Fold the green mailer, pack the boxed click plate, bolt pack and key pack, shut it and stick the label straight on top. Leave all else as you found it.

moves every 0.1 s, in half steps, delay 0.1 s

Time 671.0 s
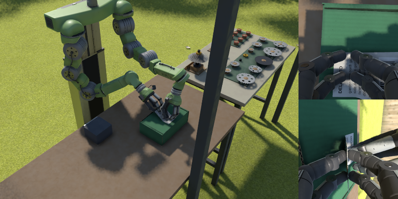C539 R521772569567548444537412469000t518492646i518507646m482507646r482492646e410774614 L532776554474591467423501563006t519511647i518489646m482491646r482511646e503728636

R501492498t500491500i500509500m500509500r500491500 Lm500495503
R501494498t500494500i500503500m500504500r500495500 Lr500500502
R503494499t500490500i500507500m500508500r500490499
R503494499m500504500 Lm500494503
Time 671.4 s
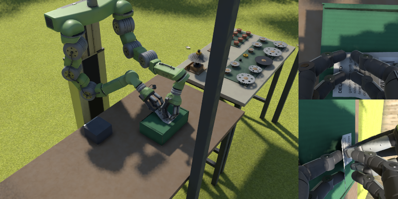C539 R521770568567548444537412469011t518485646i518512646m482513646r482486646e411774614 L532775554474591467423501563006t519511647i518489646m482490646r482511647e503728636

Rt500487500i500510500m500509500r500488499 Lr500500501
R503496499t501487500i500512501m500511500r500488499
Rt501489500i500513501m500512501 Lt500501500
R500496500i500513502m500512502r500495500 Lm500494502
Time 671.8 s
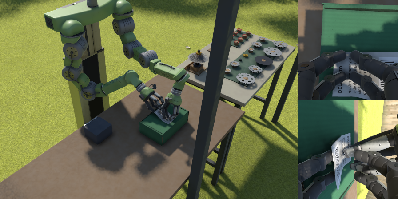C539 R521770568567548444537412469030t518471646i518518645m482517645r482472646e411774614 L532775554473591468423500564005t519510647i518489646m482490647r482510647e504728636

Rt500502500i500500501m500500501r500504500 Lm500493502
R499496502t500510499i500490499m500492499r500514498
R496496505t500515497i500483495m500486496r500520495
R494500506m500487495 Lr500501500
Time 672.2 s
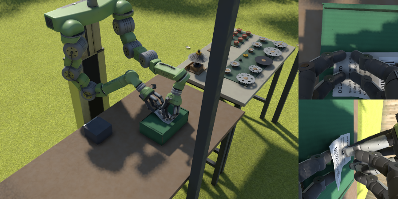C539 R521769568568548444537412469025t519474646i518515645m482515645r482476646e411774614 L532775554473591468423500564006t519511647i518489646m482490646r482510647e504728636

R490498509t500509498i500491497m500490497r500511496
R487494513t500504500i500499502m500498501r500506499 Lm500493503
R485492514t500501500i500503503m500502503r500502499
R485494512t500501500i500503503m500503503r500502500 Lm500492503
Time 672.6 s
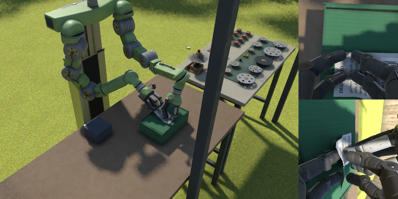C539 R520770569567548444537412469008t519481645i518505642m482504642r482484645e410774614 L532776554474591468423500563006t519511647i518489646m482490646r482512647e503728636

R487494513i500503502m500503502r500501499 Lr500498500
R487494513t500501500m500503502r500501500 Lm500491503
R488496511t500498500i500512502m500512502r500497500 Lr500497500
R492502506t500495501i500515502m500515502r500493501 Lr500497500
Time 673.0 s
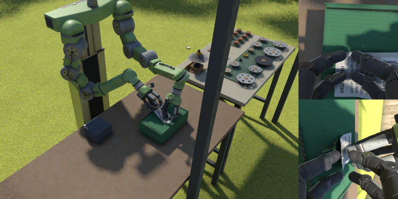C539 R518769571568548444537412469014t519481646i518510645m482510645r482483646e407774615 L532775555474591467423500563006t519511647i518489646m482489646r482512647e503728636

R494502504i500514502m500514501r500493501
R494502506 Lr500497500
Ri500503500 Lm500492504
hold
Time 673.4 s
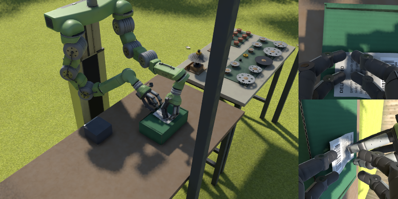C539 R516769572567548444537412469030t519477646i518523647m482523646r482477647e406774615 L532775555474591467423500563006t519511647i518489646m482489646r482512647e503728636

R500500500
hold
hold
R477496518
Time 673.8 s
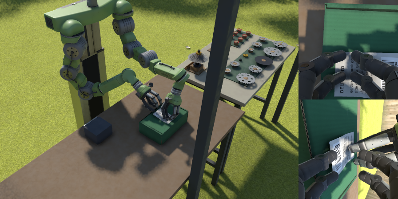C539 R516769572567548444537412469031t519477646i518523646m482524646r482476647e406774615 L532775554474591467423501563006t519511647i518489646m482490646r482511647e503728636

R456492531t500499500i500501500r500499500
R439488513 L497510503
R429484478t500498500i500502500m500502500r500498500 L496504505
R422482444 L494490506502500501500
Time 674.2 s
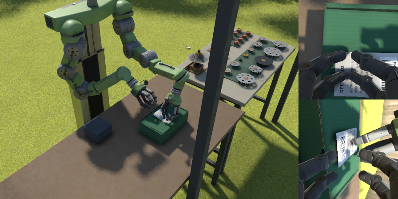C539 R507768575568548444537412469032t519476646i518524647m482524646r482476647e399774616 L532775555474591467423501563006t519511647i518489646m482489647r482510647e503728636

R418482424500500500500t500498500i500502500m500502500r500498500 L491480508505500497500r500501500
R423482423 L487482513512502489500m500496501e485492493
R431482435 L485492520522502480500t500499500m500505498e480494485
R458488463 L486500523529500478500m500507497e475494481
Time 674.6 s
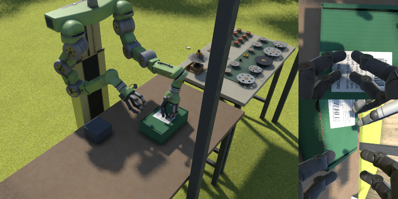C539 R490764559568549445537413469037t519474646i518526647m482526646r482474647e387772621 L530773557480595476423500564006t519511647i518489646m482483649r482510647e500727636

R484494486 L487500521529500476500e474488476
Re505506497 L487504521529500476500m500504498e473486480
L487506521527500477500i500501500m500502499
L490512516520500486500
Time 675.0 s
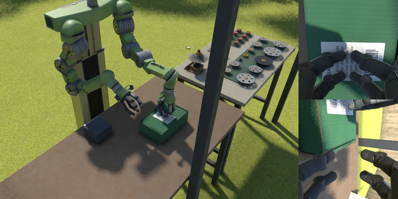C539 R488763557568548445537412469037t519474646i518526647m482526646r482473647e386772622 L528774561495600493423500564005t519510647i518489646m482489647r482510647e496725633

L495516509510500491500
L498522506
L499522504
L501514503
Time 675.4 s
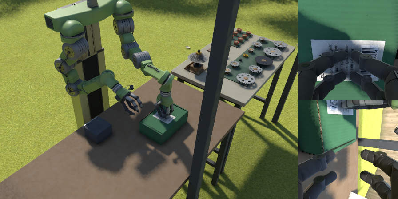C539 R488763557568548444537412469037t519474646i518526647m482526646r482473647e387773622 L528778563501600500423501564004t519510647i518490646m482490646r482510647e493727631

hold
hold
Li500499501
L500500500500500500500t500499500m500500501
Lr500499500
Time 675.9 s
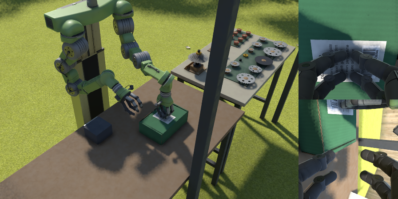C539 R488763557568548444537412469037t519474646i518526647m482526646r482473647e387773622 L528778563501600500423501564004t519511647i518491646m482490646r482510647e493727631

hold
L499500504
Li500498501
L499498502
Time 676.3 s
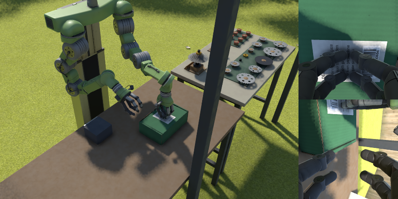C539 R488763557568548444537412469037t519474646i518526647m482526646r482473647e387773622 L528778562501600500423501564003t519510647i518491647m482490647r482510647e493726631

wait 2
Li500499500
hold
L499502504t500505500i500494500m500495500r500505500
L498508506t500510500i500490500m500488499r500510500
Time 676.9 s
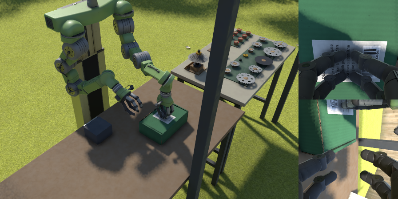C539 R488763557568548444537412469037t519474646i518526647m482526646r482473647e387773622 L528778562501600500423501564004t519510647i518490647m482490647r482510647e493726631

L498510506502500501500t500515500i500483500m500480499r500515500
Lt500519500i500476500m500473499r500520500
Lt500520500i500474500m500474499r500520500
Lt500515499i500477500m500479499r500517500
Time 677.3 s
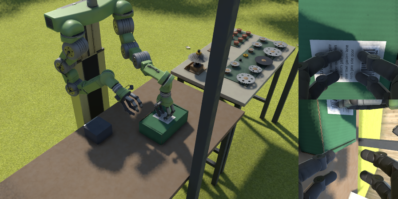C539 R487763557568548444537412469037t519474646i518526647m482526646r482473647e387773622 L528778563501600500423501564029t519524646i518479645m482475645r482522646e493726631

Lt500504500i500482501r500512500
Lt500497501i500487501m500493501
Lt500495501m500499502r500503500
Li500492502m500503502r500501500
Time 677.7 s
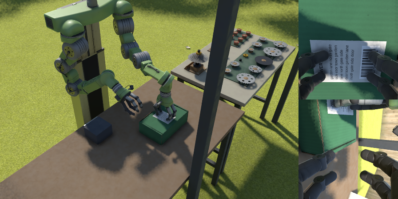C539 R488763557568548444537412469037t519474646i518526647m482526646r482473647e387773622 L528778563501600500423501564057t519534647i518462645m482456645r482539646e493727631

Lm500498501
Lt500492498i500512500m500512500r500489499
Lt500486496i500523497m500522498r500479497
Lt500483495i500529495m500528496r500474495
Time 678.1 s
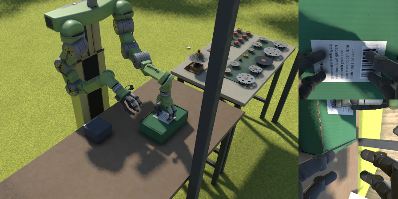C539 R488763557568548444537412469037t519474646i518526647m482526646r482473647e387773622 L528778562501600499423502564051t519528646i518461646m482460646r482535646e493727631

Lt500507501i500502501m500504501r500501501
L497506503501500503500m500495503r500510503
Lt500513503m500489504
L499506504i500489503m500489504r500508502
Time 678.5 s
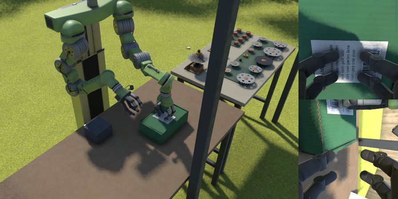C539 R488763557568548444537412469037t519474646i518526647m482526646r482473647e387773622 L528778562501600500423501564035t519528645i518476644m482475644r482525645e493727631

Li500490503m500489503r500506501
Li500491502m500488502
L501510503t500504501i500487502m500484502r500504500
Lt500510501i500480501m500477501r500508500
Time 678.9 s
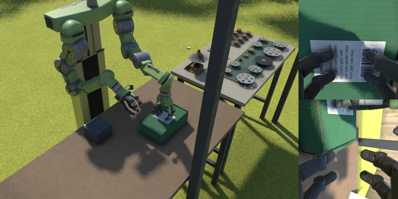C539 R488763557568548444537412469037t519474646i518526647m482526646r482473647e387773622 L527778563501600499423501564046t519532646i518470646m482471646r482534647e493727631

Lt500515500i500472499m500470499r500513499
Lt500515499i500469497m500467497r500515499
Li500474496m500472496
Lt500505500i500483497m500480497r500506500
